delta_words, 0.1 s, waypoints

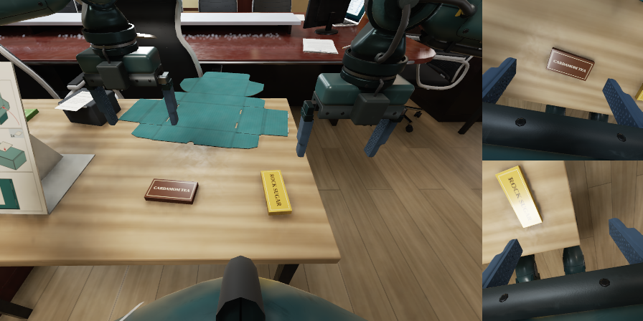R 163 233 272, 0 100 0, 100 0 0, 110. L -192 222 351, 0 100 0, 100 0 0, 110. Base. Head 0 44. Camera 397, 0 69 72, 100 0 0

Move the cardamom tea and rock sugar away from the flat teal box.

R right 0 L right 0 B510499500 E501500
